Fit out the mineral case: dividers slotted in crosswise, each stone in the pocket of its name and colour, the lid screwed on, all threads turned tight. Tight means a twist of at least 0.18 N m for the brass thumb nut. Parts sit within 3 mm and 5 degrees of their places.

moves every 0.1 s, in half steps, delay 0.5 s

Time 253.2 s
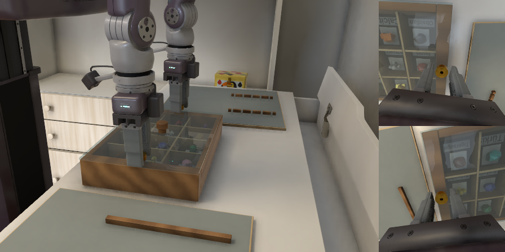C522 R477572393502600500496500600035e466446397 L494572466500600500516500599035e494445466

R499498502498390499500e502502501 L497498501500388500500
R497498501498390499500e503500499 L500498500500388500500
R497498501500390500500e504500499 L499498502500388500500
R497498501500390500500e503502499 L497498501500390500500
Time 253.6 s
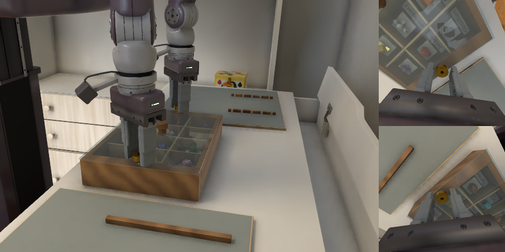C522 R477572393502600501417501555035e466446396 L494573466499600500437499577035e494446466

R497498501498402499477e502502501 L497498501501400498477
R497500501498442499500e501502503 L497500501501440498500
R497500501500482500500e470506509 L497500501500482500500
Re470506509
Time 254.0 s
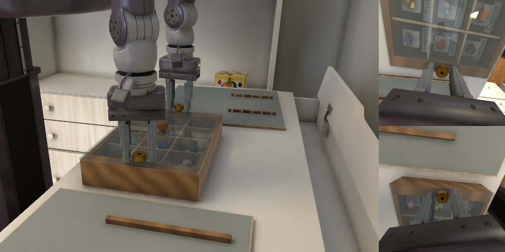C522 R477572393501600500404501474035e467446397 L494573466499600500400499503035e494446466

R499500502500512500500e479506506 L500500500500512500500
R499500502500554500500e486504504 L500500500500552500500
R499500502500594500500e497502501 L500500500500592500500
R499500502502610501500 L500500500499608502500
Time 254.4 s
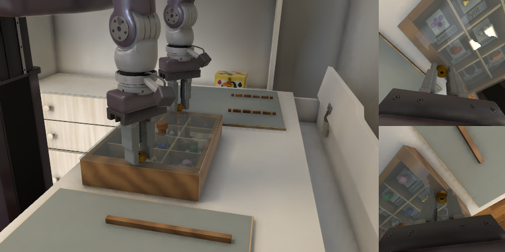C522 R477572393501600500434501425023e466446397 L494573466500600500415500448023e494446466

R499500502502614501500 L500500500499612502500
R500500500502614501500 L500500500497612501500
R500500500502614501500 L500500500497612501500
R498500499502612501500 L500500500500612500500
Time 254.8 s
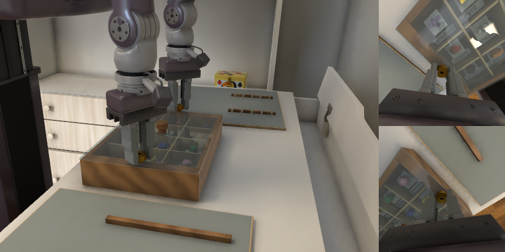C522 R477572393501600500417501444023e465446397 L494573466500600501404500472023e494446466

R498500499502612501500 L499500502500612500500
R498500499502614501500 L499500502500610500500
R498500499502614501500 L499500502500610500500
R498500499502614501500 L499500502500612500500
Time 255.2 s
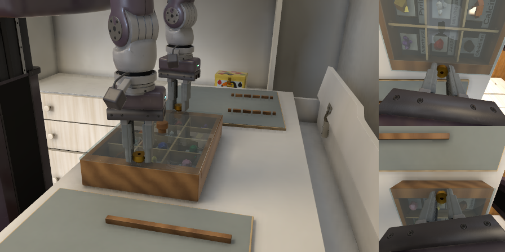C522 R477572393502600500403502525023e466446397 L494573466499600500415500553023e493446467

R496500499502612501500 L499500502500610500500
R496500501502612501500 L499500502499610502500
R496500501502614501500 L499500502499612502500
R496500501502614501500 L499500502498612499500
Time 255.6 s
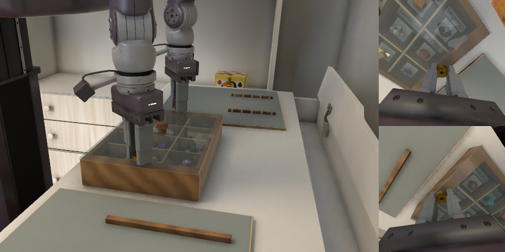C522 R477572393502600500455501589023e466446397 L494573466500600500484500599023e493446467

R496500501502612501500 L499500502498610499500
R496500501502612501500 L499500502500610500500
R496500501502614501500 L499500502500612500500
R496500501502614501500 L499500502500612500500
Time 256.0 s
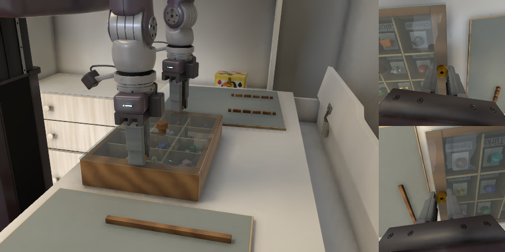C522 R477572393502600499537500593023e466446397 L494573466499600500563500578023e493446467

R496500501500612500500 L499500502500610500500
R495500503500612500500 L499500502500610500500
R495500503500612500500 L499500502499610502500
R495500503500612500500 L499500502499610502500e505504497
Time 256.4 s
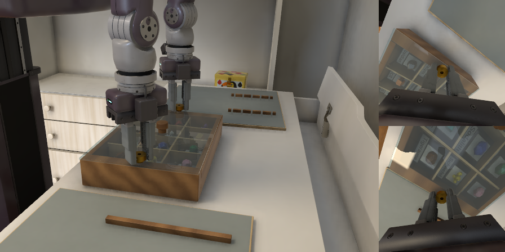C522 R476572393501600499594500534023e467446397 L494573466500600500600500504023e493446467

R495500503500612500500 L500500500500610500500
R495500503502614501500 L500500500500612500500
R495500503502602501500 L500500500498600499500
R495500503500562500500 L500500500498560499500
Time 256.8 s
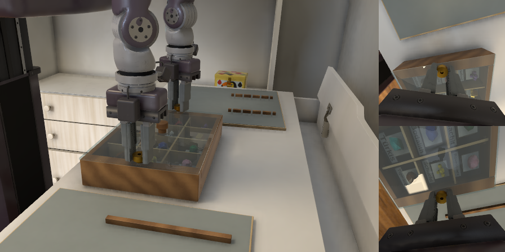C522 R476572393500600499588500452023e467446397 L494573466500600500569500428023e493446467

hold
hold
R497498501500500500500
hold
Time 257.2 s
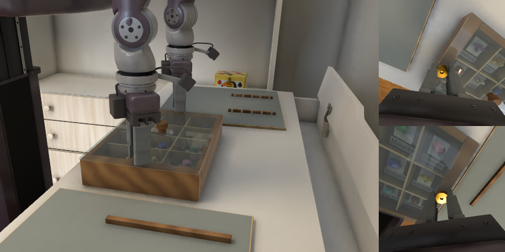C522 R476572394499600500523500403023e467446397 L494573466500600501494501400023e493446467

hold
hold
hold
hold
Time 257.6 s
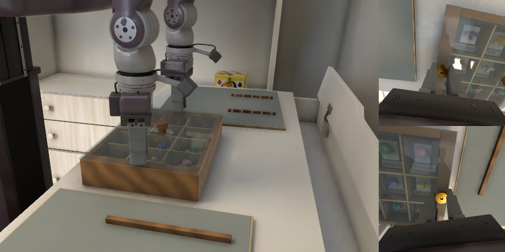C522 R476572394500600500506500400023e468446397 L494573466500600501477500403023e493446467

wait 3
R497498501500500500512 L500500500500500500512
hold
R500498500
hold
R499498502500492500500 L497500503498494499500
R497500501499470502500 L497500501500474500500
R496500501500450500500 L497498501500456500500
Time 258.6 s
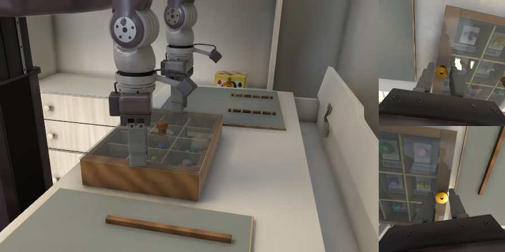C522 R476572394499600500506500400035e468446397 L494573466500600501477501403035e493446467

R496500501498442499500 L499498502500450500500
R497498501500428500500 L499498502500440500500
R497498501500408500500 L497498501500422500500
R498500499500394500500 L500500500500408500500
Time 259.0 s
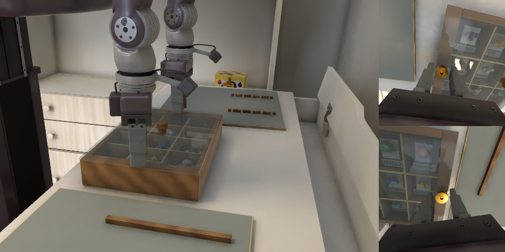C522 R476573394499600500516500401035e467446397 L494573466500600500485500401035e493446467

R500500500500390500500e503502497 L500500500500406500500
R499498502500390500500e493500502 L497498501500404500500
R499498502500390500500 L497498501501404498500
R497498501500388500500 L497498501501406498500
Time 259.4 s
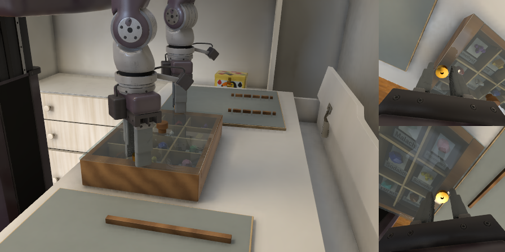C522 R476573394499600499566500425035e467447397 L494573466499600500533500405035e493446467

R497498501500388500500e508498494 L497498501500406500500
R497500501500390500500e505500497 L499500502499404502500
R499498502501390498500e503500497 L499500502500404500500
R499498502501390498500e503500497 L497498501502406501500
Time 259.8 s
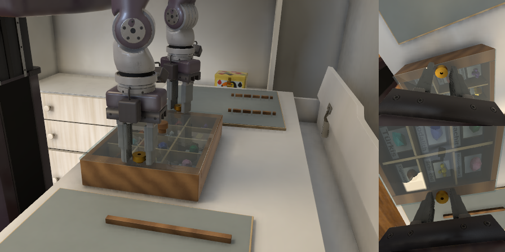C522 R476573393500600499600500500035e466447397 L494573466500600500587500451035e493446467

R499498502500392500500e504502499 L497498501500406500500
R497500501500390500500e504502499 L500498500500404500500
R497498501500390500500e503502499 L499498502500404500500
R499498502500390500500e502500501 L497500501500406500500
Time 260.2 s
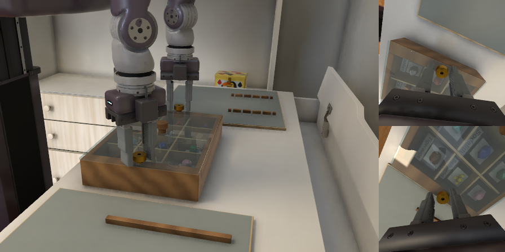C522 R476573393501600500566500575035e466447397 L494573466500600500598500521035e493446467

R499498502500390500500 L497500501500406500500
R497498501500390500500e500502500 L497498501500406500500
R497498501501390498500e497502501 L497498501500404500500
R497498501501392498500e499502502 L499498502500406500500
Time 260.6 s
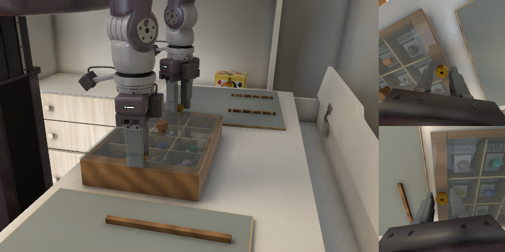C522 R476573393501600500488500599035e467447396 L494573466499600500559500581035e493446467

R497498501501390498500 L499498502500406500500
R499498502500390500500 L499500502500404500500
R499498502498392499500e506502502 L497500501500404500500
R497500501501390498500e499502502 L497498501502404501500
